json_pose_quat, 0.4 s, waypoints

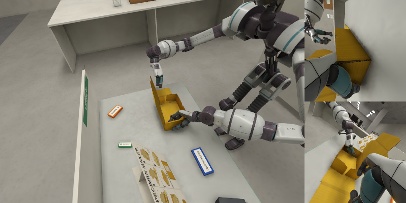R 742 -187 102, 8 17 -98, 24 95 18, 30, tips 24 23 134, 24 92 135, 8 55 92. L 784 148 26, 78 1 -62, 1 100 4, 6, tips 21 -45 153, 29 -71 154, 6 -72 154. Base. Camera 1061 719 904, -19 -68 -71, -94 34 -8
{"right": {"position": [0.742, -0.187, 0.102], "rotation": [0.031, 0.125, 0.988, 0.089], "gripper": 0.030, "thumb": [0.024, 0.023, 0.134], "index": [0.024, 0.092, 0.135], "middle": [0.008, 0.055, 0.092]}, "left": {"position": [0.784, 0.148, 0.026], "rotation": [0.436, 0.016, 0.900, 0.015], "gripper": 0.006, "thumb": [0.021, -0.045, 0.153], "index": [0.029, -0.071, 0.154], "middle": [0.006, -0.072, 0.154]}, "base": [0.000, 0.000, 0.000]}

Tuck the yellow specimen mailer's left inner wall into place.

{"right": {"position": [0.729, -0.230, 0.012], "rotation": [0.012, 0.125, 0.988, 0.087], "thumb": [0.025, 0.023, 0.133]}, "left": {"position": [0.785, 0.149, 0.020], "rotation": [0.445, 0.015, 0.896, 0.016], "gripper": 0.000, "thumb": [0.025, -0.054, 0.150], "index": [0.029, -0.067, 0.153], "middle": [0.006, -0.069, 0.153]}}
